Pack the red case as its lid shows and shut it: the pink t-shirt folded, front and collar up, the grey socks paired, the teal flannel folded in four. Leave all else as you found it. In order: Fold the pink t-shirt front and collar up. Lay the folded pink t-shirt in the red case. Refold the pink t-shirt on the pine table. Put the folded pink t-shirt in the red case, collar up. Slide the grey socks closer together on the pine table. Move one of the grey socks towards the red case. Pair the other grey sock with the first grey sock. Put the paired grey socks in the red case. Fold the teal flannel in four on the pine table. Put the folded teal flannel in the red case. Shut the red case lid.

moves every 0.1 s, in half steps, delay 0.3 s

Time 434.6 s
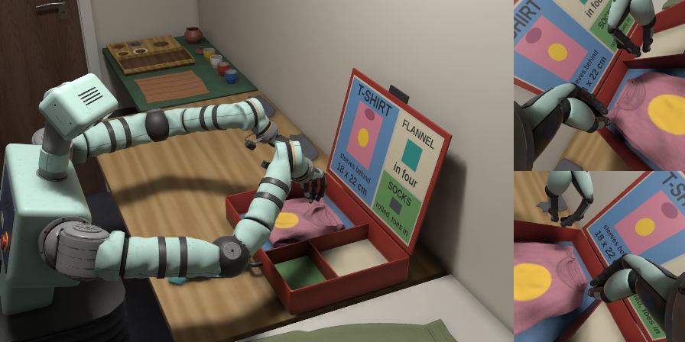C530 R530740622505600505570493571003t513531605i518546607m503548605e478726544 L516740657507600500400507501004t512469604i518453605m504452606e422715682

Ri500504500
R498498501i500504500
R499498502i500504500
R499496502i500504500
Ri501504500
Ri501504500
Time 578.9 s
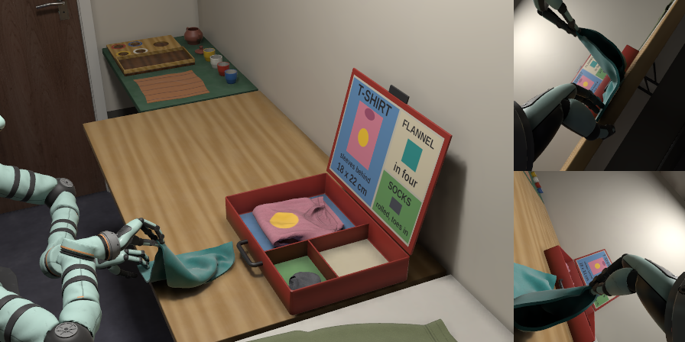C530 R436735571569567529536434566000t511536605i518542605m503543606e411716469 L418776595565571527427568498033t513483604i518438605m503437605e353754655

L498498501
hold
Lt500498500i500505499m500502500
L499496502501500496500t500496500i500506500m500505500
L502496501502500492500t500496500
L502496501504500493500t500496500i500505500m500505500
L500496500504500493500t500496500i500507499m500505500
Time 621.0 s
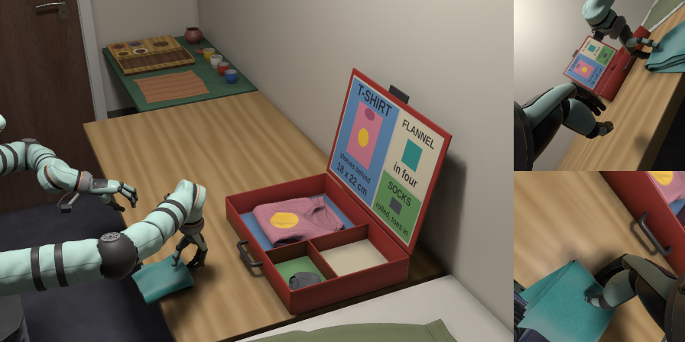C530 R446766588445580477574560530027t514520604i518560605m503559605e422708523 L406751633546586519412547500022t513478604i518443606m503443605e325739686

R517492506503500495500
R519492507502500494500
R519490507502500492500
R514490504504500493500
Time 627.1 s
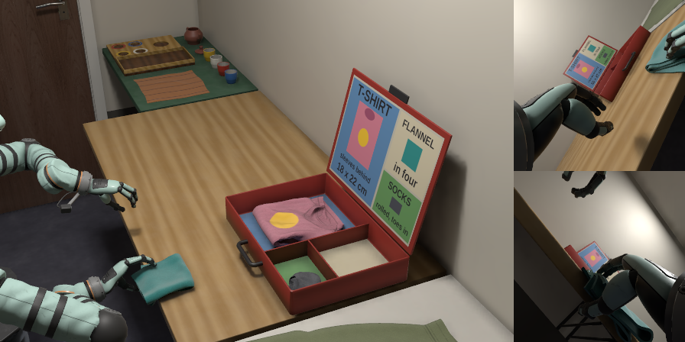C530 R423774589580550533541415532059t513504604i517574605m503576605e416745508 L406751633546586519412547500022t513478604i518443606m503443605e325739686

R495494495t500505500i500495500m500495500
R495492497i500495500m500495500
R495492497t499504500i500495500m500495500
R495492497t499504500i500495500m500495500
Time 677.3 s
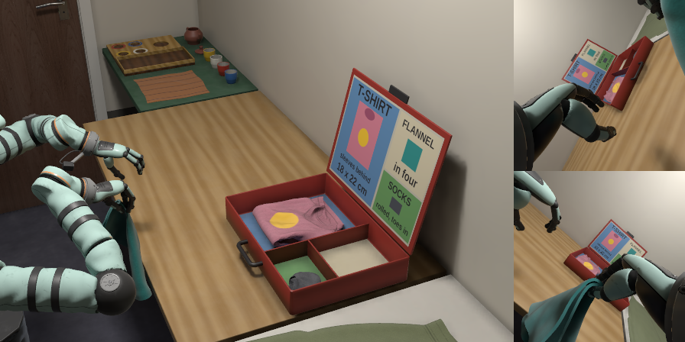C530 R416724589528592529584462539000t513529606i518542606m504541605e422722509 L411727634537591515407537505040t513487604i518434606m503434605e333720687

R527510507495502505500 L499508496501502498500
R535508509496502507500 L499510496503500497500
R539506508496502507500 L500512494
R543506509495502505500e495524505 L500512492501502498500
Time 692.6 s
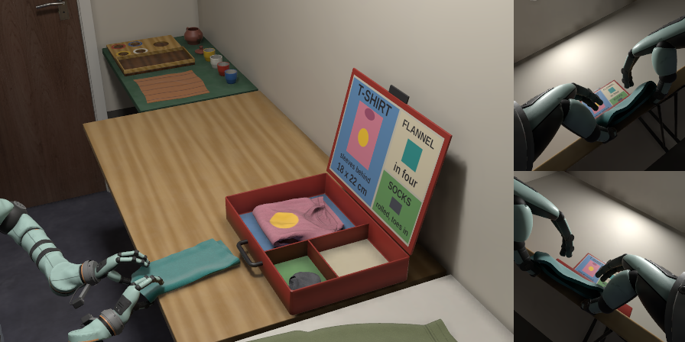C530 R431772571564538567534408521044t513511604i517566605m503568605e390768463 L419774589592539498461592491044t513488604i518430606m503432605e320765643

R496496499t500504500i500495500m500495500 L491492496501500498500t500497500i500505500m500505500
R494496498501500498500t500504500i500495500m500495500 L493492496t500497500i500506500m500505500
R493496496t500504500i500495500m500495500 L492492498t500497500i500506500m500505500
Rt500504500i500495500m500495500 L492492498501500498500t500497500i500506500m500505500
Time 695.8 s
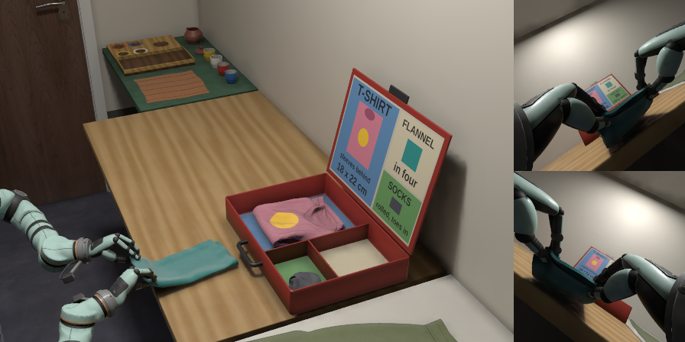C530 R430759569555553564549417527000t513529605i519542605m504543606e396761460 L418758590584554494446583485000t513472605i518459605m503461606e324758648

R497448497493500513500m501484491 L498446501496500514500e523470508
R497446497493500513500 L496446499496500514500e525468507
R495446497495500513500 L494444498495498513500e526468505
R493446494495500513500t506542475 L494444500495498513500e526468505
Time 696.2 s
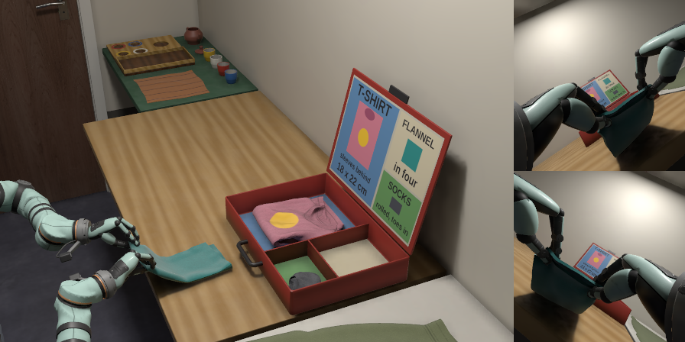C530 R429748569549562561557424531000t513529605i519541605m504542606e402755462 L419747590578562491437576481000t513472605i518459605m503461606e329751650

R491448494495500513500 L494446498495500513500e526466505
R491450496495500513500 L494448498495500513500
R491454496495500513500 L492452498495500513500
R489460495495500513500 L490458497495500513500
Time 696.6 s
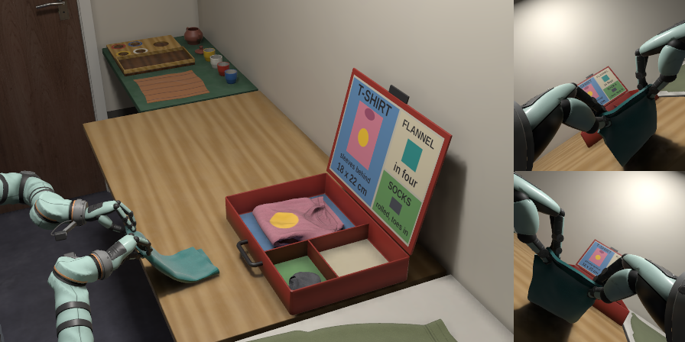C530 R428738568542569559564431534000t512529605i519541605m504542606e407748465 L418736589571569489430568478000t513472605i518459605m503461606e334744651

R486466492495500513500e516468510 L486464496497500512500
R480468491495500511500 L483468495497500510500
R474468487496500509500 L477468492496500509500
R471470486496500509500 L471470491496498509500
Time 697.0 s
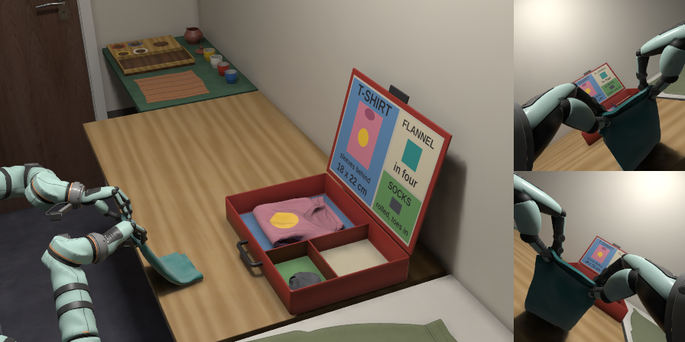C530 R425730567535575556571440537000t512529605i518541605m504542606e411741468 L416728589564576486424560476000t513472605i518459605m503461606e339738651

R469474486496502509500 L468472488497498510500
R471476486496502509500 L470476488497500510500
R478482490496500507500 L477482492496500507500
R485488494497500505500 L485488496497500505500
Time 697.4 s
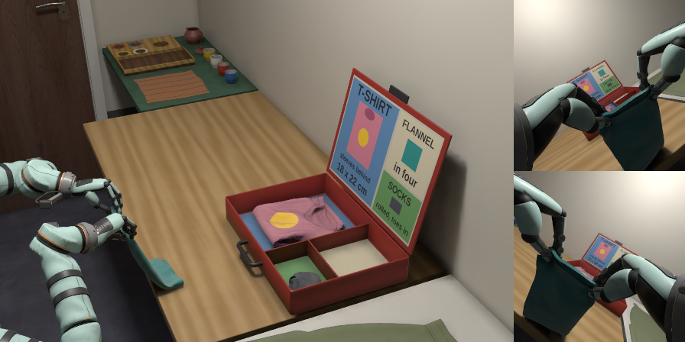C530 R419724565530579553575446538000t512529605i518541605m504542606e413736471 L410722586559579484420554474000t513472605i518459605m503462606e343734650

R491492496 L490492497499500504500
R497496497499500502500
hold
hold
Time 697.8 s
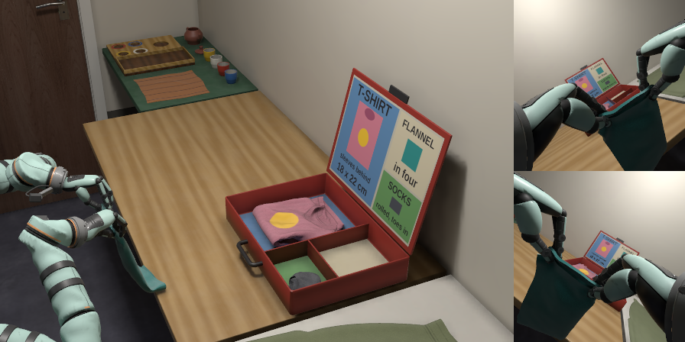C530 R416722563527581552577450540000t512529605i518541605m504542606e414733472 L406720585555582482417550474000t513472605i518459605m503462606e344731650

hold
hold
hold
hold
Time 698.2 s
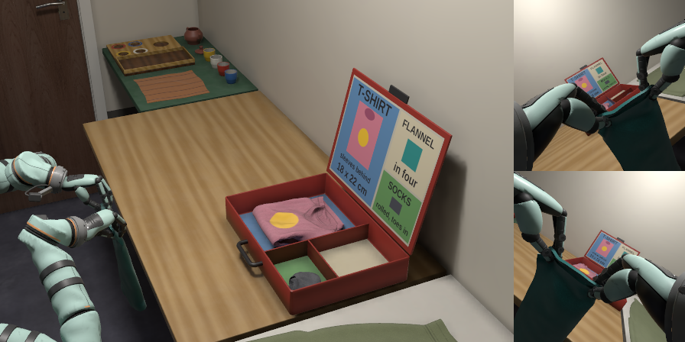C530 R416722563526582552577450540000t512529605i518541605m504542606e414733472 L406720585555582482417550474000t513472605i518459605m503462606e344730650

hold
hold
hold
hold
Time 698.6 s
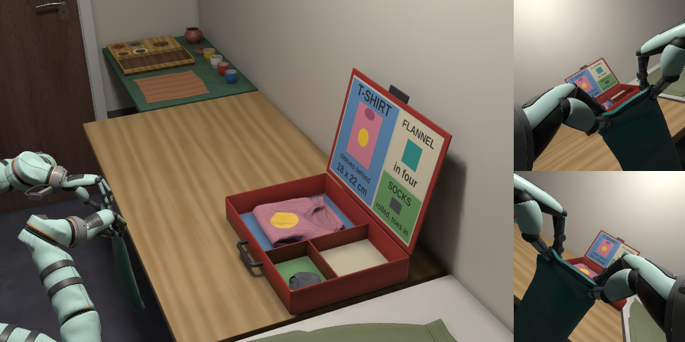C530 R416722563526582552577450540000t512529605i518541605m504542606e414733472 L406720585555582482417550474000t513472605i518459605m503462606e344730650

hold
hold
hold
hold
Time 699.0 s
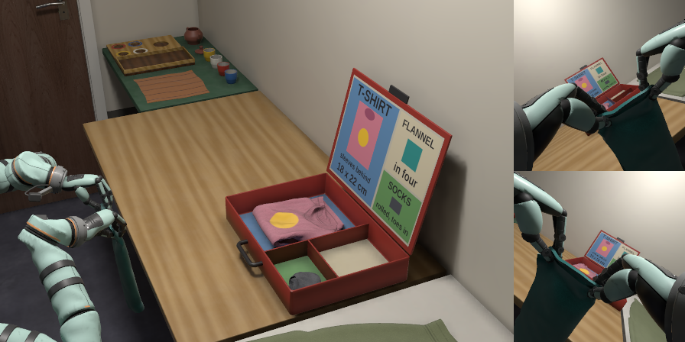C530 R416722563526582551577450540000t512529605i518541605m504542606e414733472 L406720585555582482417550474000t513472605i518459605m503462606e344730650

hold
hold
hold
hold
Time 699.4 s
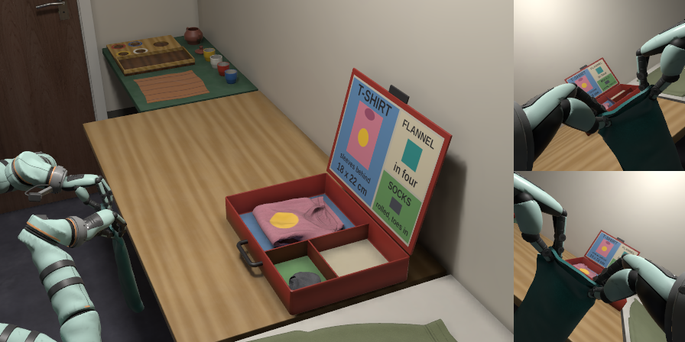C530 R416722563526582551577450540000t512529605i518541605m504542606e414733472 L406720585555582482417550474000t513472605i518459605m503462606e344730650

hold
hold
hold
hold
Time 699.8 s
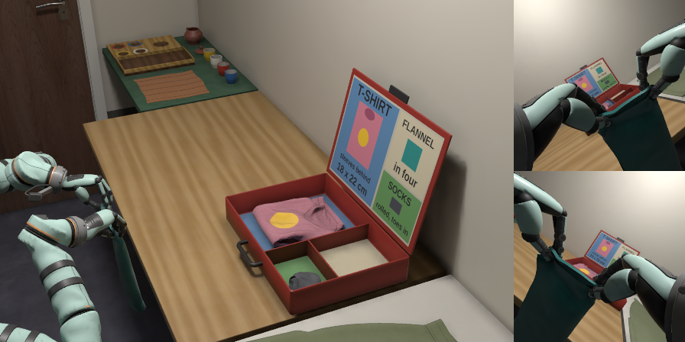C530 R416722563526582551577450540000t512529605i518541605m504542606e414733472 L406720585555582482417550474000t513472605i518459605m503462606e344730650

hold
hold
hold
hold
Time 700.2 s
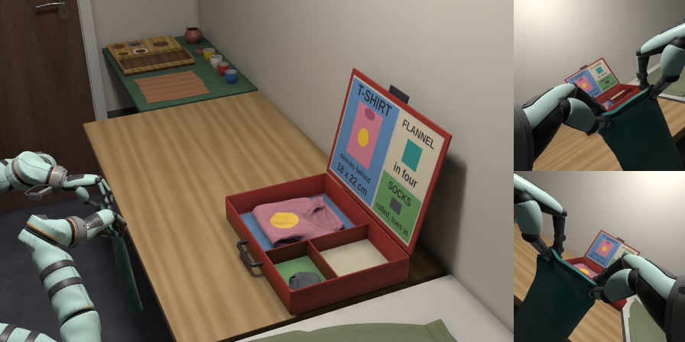C530 R416722563526582551577450540000t512529605i518541605m504542606e414733472 L406720585555582482417550474000t513472605i518459605m503462606e344730650

hold
hold
hold
hold
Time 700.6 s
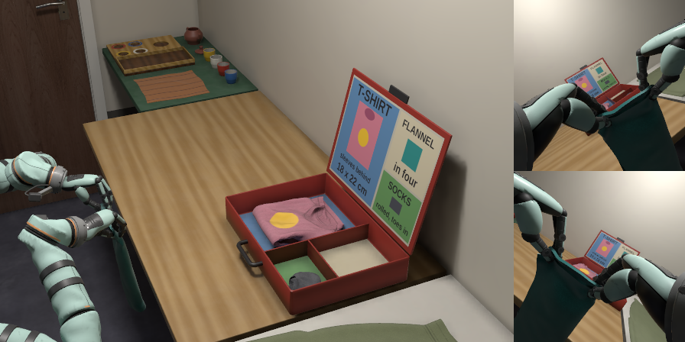C530 R416722563526582551577450540000t512529605i518541605m504542606e414733472 L406720585555582482417550474000t513472605i518459605m503462606e344730650

hold
hold
hold
hold
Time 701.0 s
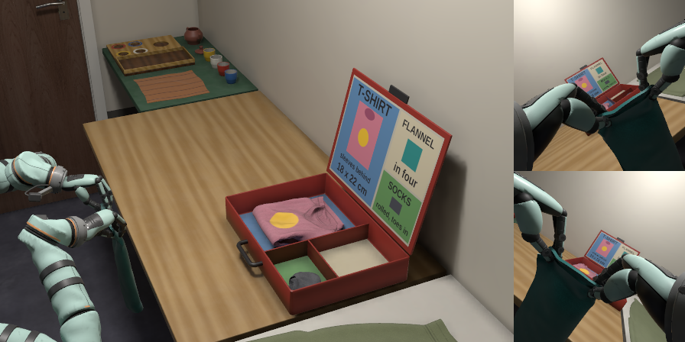C530 R416722563526582552577450540000t512529605i518541605m504542606e414733472 L406720585555582482417550474000t513472605i518459605m503462606e344730650

hold
hold
hold
hold
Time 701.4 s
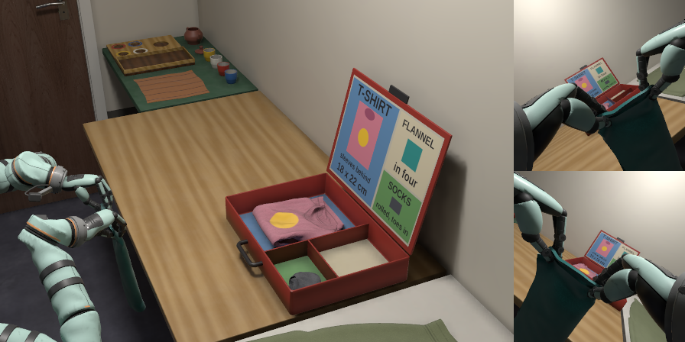C530 R416722563526582552577450540000t512529605i518541605m504542606e414733472 L406720585555582482417550474000t513472605i518459605m503462606e344730650

hold
hold
hold
hold
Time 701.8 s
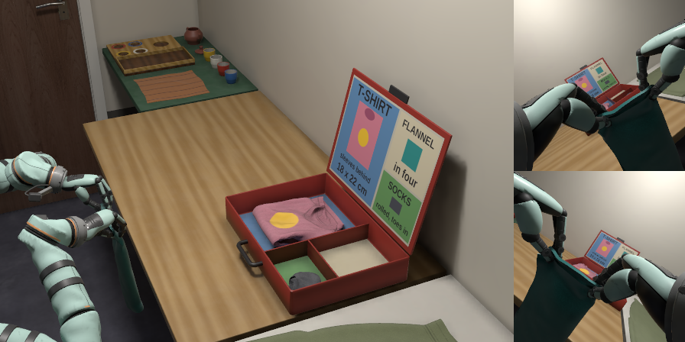C530 R416722563526582552577450540000t512529605i518541605m504542606e414733472 L406720585555582482417550474000t513472605i518459605m503462606e344730650

hold
hold
hold
hold
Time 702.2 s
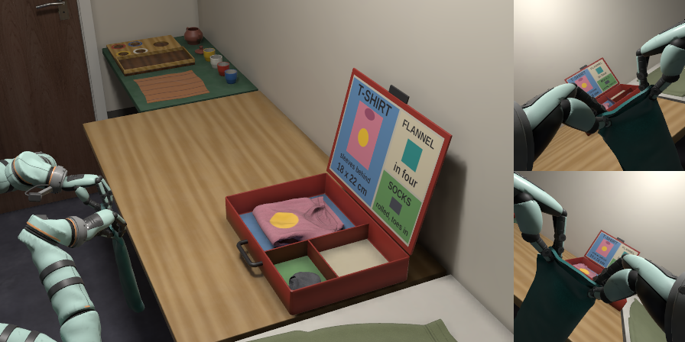C530 R416722563526582551577450540000t512529605i518541605m504542606e414733472 L406720585555582482417550474000t513472605i518459605m503462606e344730650

hold
hold
hold
hold
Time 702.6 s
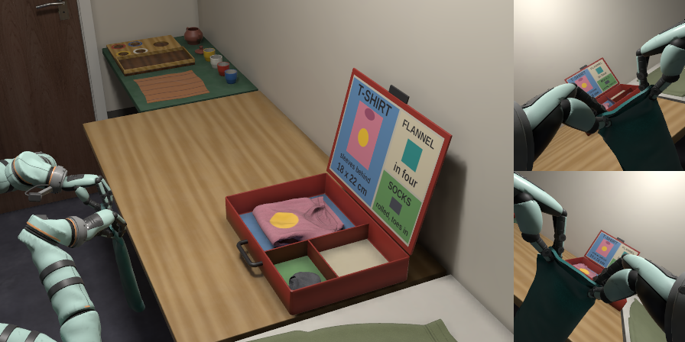C530 R416722563526582551577450540000t512529605i518541605m504542606e414733472 L406720585555582482417550474000t513472605i518459605m503462606e344730650

hold
hold
R506498502 L503500503500498500500
R513500505500502500500 L511502507
R524506510 L524506512
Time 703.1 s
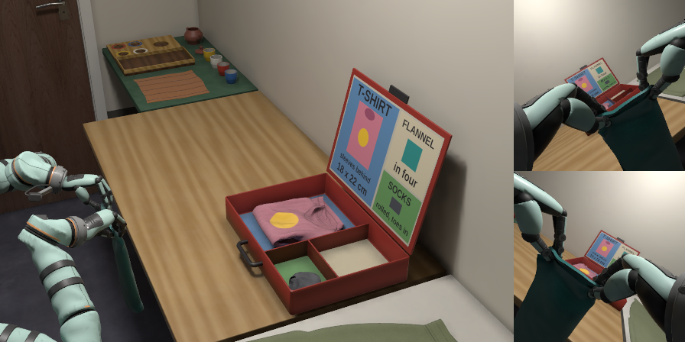C530 R416722563526582551577450540000t512529605i518541605m504542606e414733472 L406720585555582482417550474000t513472605i518459605m503462606e344730650

R533510515 L533510515
R541512517 L541512519
R545514516 L544514520e493510502
R545514516 L544514520
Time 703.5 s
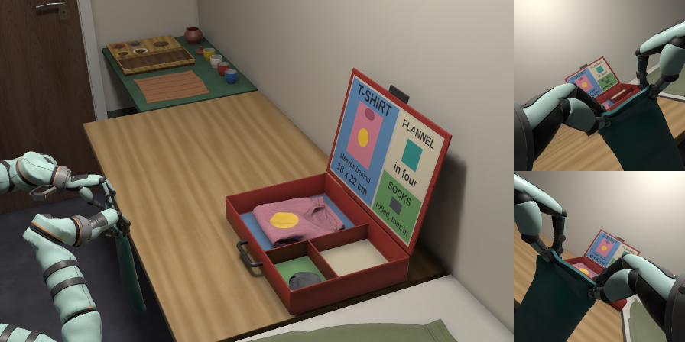C530 R420723565526582551577451540000t512529605i518541605m504542606e414735472 L410721586555582482417549473000t513472605i518459605m503462606e344732650

R545514516 L543514519
R541512517 L541512519
R539512516 L539512518500500500500
R540512514501500502500 L541512519499500502500
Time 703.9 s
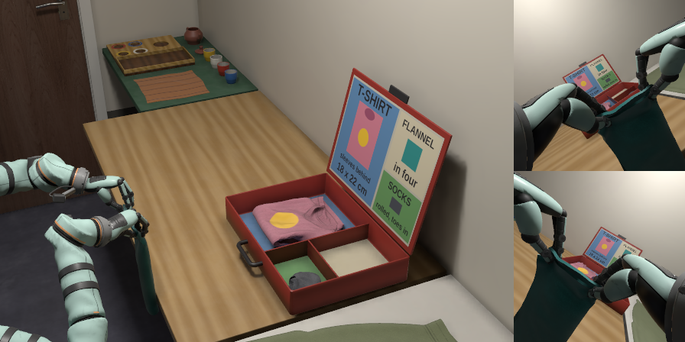C530 R430726569526582551578451540000t512529605i518541605m504542606e413737473 L420725591554582482417549473000t513472605i518459605m503462606e343734650

R542512515 L541512519
R542512515500502500500e502498509 L541514519500498500500
R540514514500502500500 L539514518498498501500
R538514514499500502500 L537514518
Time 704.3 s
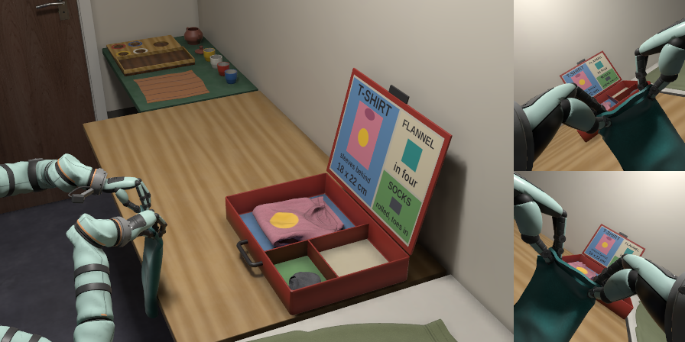C530 R439730573525582551578452540000t512529605i518541605m504542606e413738474 L429728594553583482416548473000t513472605i518459605m503462606e344735649

R534516513 L535514517500500500500
R532516512 L533516517
R534518511499502502500 L533520517499500502500
R534522511 L535522515
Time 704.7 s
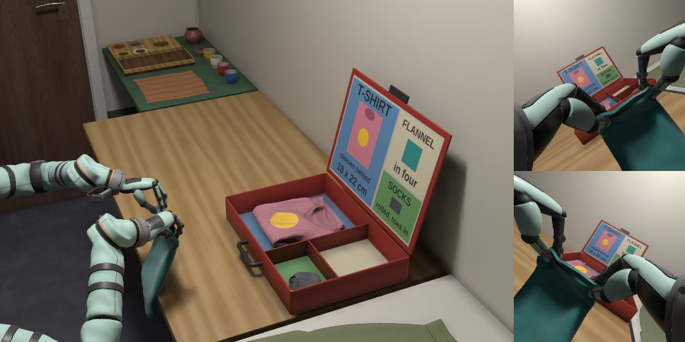C530 R447733577523583551579453540000t512529605i518541605m504542606e414738477 L438732598552583481416546472000t513472605i518459605m503462606e345736647

R534524513 L535524517500498500500
R532524512500500500500 L533526517500498500500e509500490
R530522510498500501500 L529526514
R527520509 L526522513499500502500t506459476
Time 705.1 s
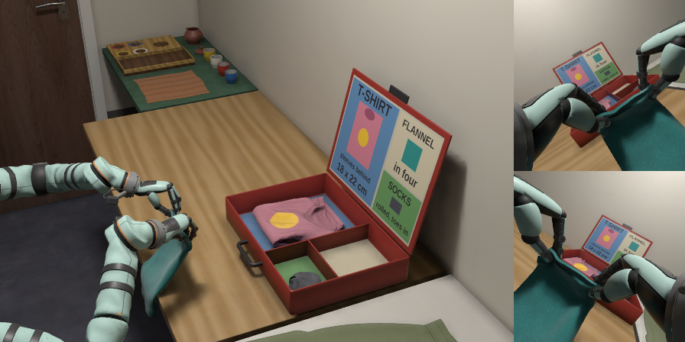C530 R455738580522583550580455540000t512529605i518541605m504542606e414739480 L446736601551584480415545472000t513472605i518459605m503462606e347737645

R521520507 L522520512
R515514504500502500500 L516512508
R510508501 L509508506
R504502499500500500500
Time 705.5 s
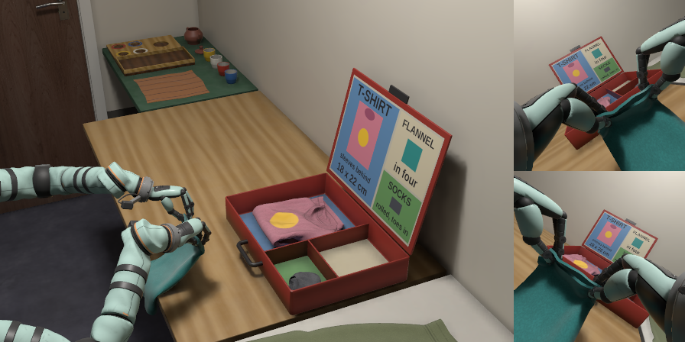C530 R461743582521584549580456541000t512529605i518541605m504542606e413739483 L453742604550584480415544472000t513472605i518459605m503462606e349736643

R501500498
hold
hold
hold
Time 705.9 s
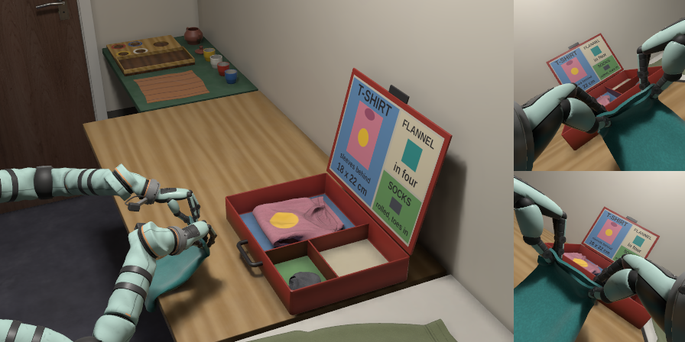C530 R463745583521584550580456540000t512529605i518541605m504542606e413739483 L454744605550584480415544472000t513472605i518459605m503462606e349737642

hold
hold
hold
hold
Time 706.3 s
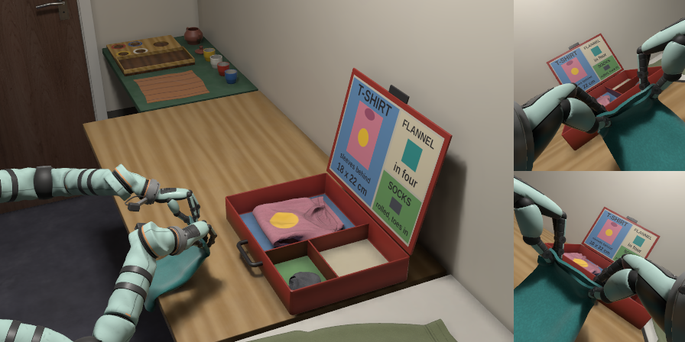C530 R463745583521584550580456540000t512529605i518541605m504542606e413739483 L455744605550584480415544472000t513472605i518459605m503462606e349737642

R504502499 L505500503
R510504503498500499500 L511502505
R512504503 L513502505
R510502503 L509500506502500501500
R501498498501500498500 L499498502502500499500
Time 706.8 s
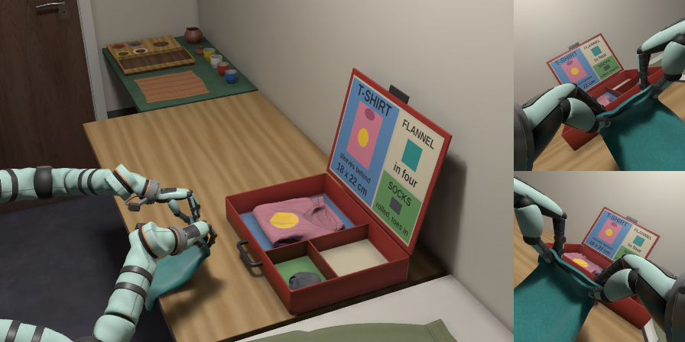C530 R464745583521584550580456540000t512529605i518541605m504542606e413739484 L456744605550584480415544472000t513472605i518459605m503462606e350737642

R493496494501500496500 L492496498503500497500
R486496492502500494500 L483494495502500494500
R478494490502502494500 L477494494502498494500
R474494487502502494500 L471494491503500495500
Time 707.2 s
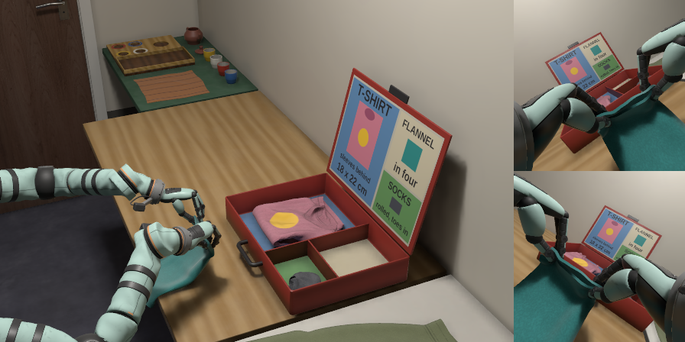C530 R465746584522584549580456541000t512529605i518541605m504542606e413739484 L457744606550584481415544472000t513472605i518459605m503462606e351737641

R472494487502500494500 L470494488503500495500
R471494486502498494500 L468494488502500494500
R469494486503500495500e496508483 L466494489503500497500
R471496486501500496500 L468494490503500497500
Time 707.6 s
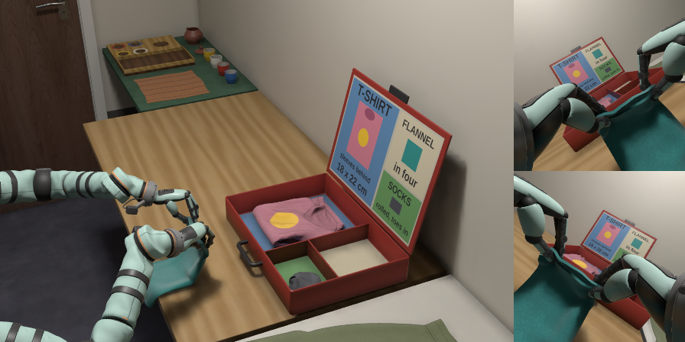C530 R461745582526582550578452539000t512529605i518541605m504542606e412743481 L452743604554582482417548473000t513472605i518459605m503462606e347740643

R472496487501500496500 L470496488502500494500
R472500489502500494500 L470500488502500492500
R472504489502500492500 L470504490504500493500e484514506
R471508486504500493500 L468508490504500493500
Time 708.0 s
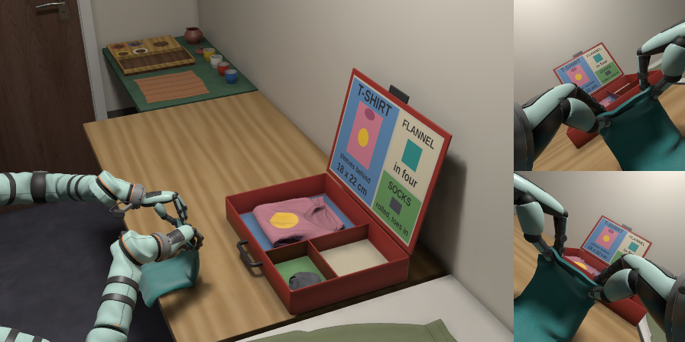C530 R455744579528581552576448539000t512529605i518541605m504542606e411745477 L446743601557581483419552474000t513472605i518459605m503462606e344743644

R471512486504500493500 L468512488504500493500
R471514486502500492500 L466516487504500493500
R470516488503500490500 L466518487504500491500
R470518488503500490500 L468518488504500491500
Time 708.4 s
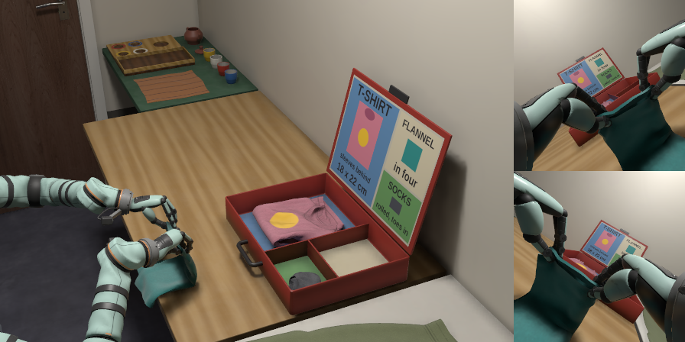C530 R449746577533578554573443537000t512529605i518541605m504542606e408750474 L440744599561578485422557475000t513472605i518459605m503462606e340748645

R472518489504500493500 L470520488502500492500
R476516490504500493500 L473518491502500492500
R480514491502500494500 L479514493503500495500
R485510494502498494500i495473483 L485510494503500495500e490508499
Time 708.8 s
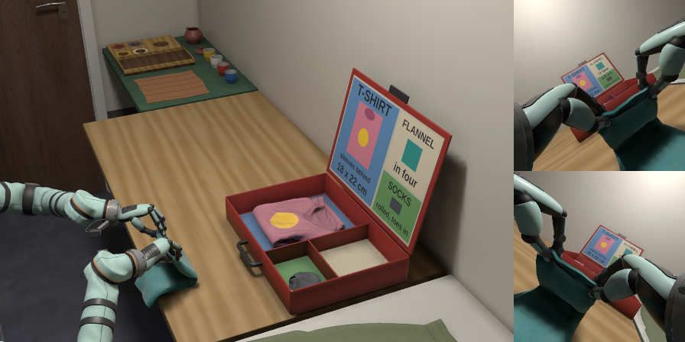C530 R443750575538574555569438536000t512529605i519541605m504542606e403756471 L433749596566574487425562477000t513471605i518459605m503462606e334754645

R491506496 L489506495
R495500497501500496500 L492502498501500498500
hold
R498498499500500500500
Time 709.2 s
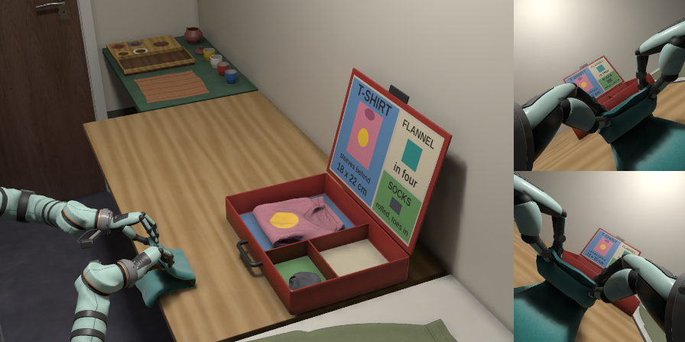C530 R439753573541571557566434535000t512529605i518541605m504542606e400760469 L429752594569571488428566478000t513471605i518459605m503462606e331757644

Li495527483
hold
R499494498 L498494499
R502490501499500502500 L502490501
R507486504498500506500 L507486504499500502500
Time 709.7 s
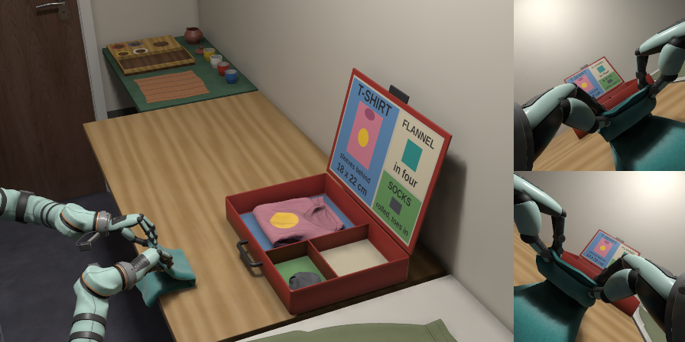C530 R439754573541571557566434535000t512529605i518541605m504542606e400760469 L429752594569571488428566478000t513471605i518459605m503462606e330758644

R515482506498500508500e520476509 L514482508498500506500
R521478507498500508500e524470510 L520478509498500508500
R525476508496500507500 L526474511497500510500
R528474511496500507500 L532472512496500509500
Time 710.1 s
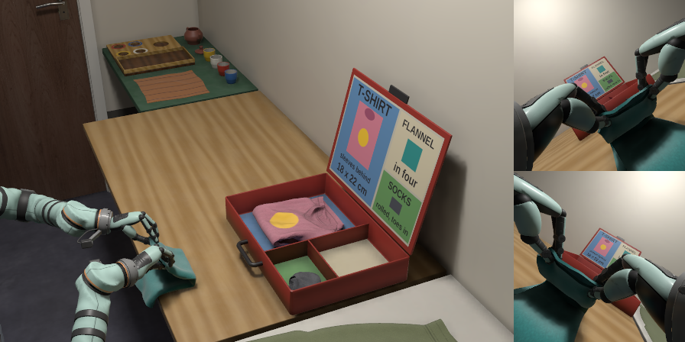C530 R441752574538573556569436536000t512529605i518541605m504542606e402757470 L431750595568572488427565477000t513471605i518459605m503462606e333755645

R532474512496500509500 L533472515496500509500
R532476512496500509500 L533474515496500509500
R532480512496500509500 L533478515497500510500
R530486512497500510500 L531484514497500510500e525466498
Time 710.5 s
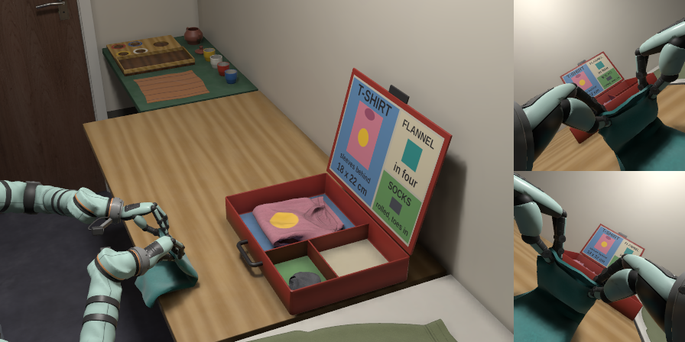C530 R447747577534577554572442537000t512529605i518541605m504542606e407751474 L438745598562577486423558476000t513471605i518459605m503462605e339749645

R528494511497500510500 L531492514496500507500e521470497
R528498511496500509500 L529498514496500509500
R530502512496500509500 L529502514496500509500
R532506512496500509500 L531504514496500509500
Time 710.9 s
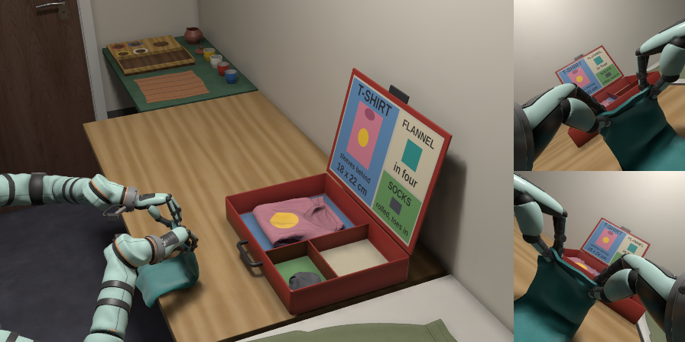C530 R455745580528581552577449539000t512529605i518541605m504542606e411745478 L446743601557580483419552474000t513471605i518459605m503462605e344742645

R532508512496500509500 L533508515497500510500
R530508512496500509500 L532512512497500510500
R529512509496500509500 L530512512496500509500
R529512509496500509500 L528512513496498509500
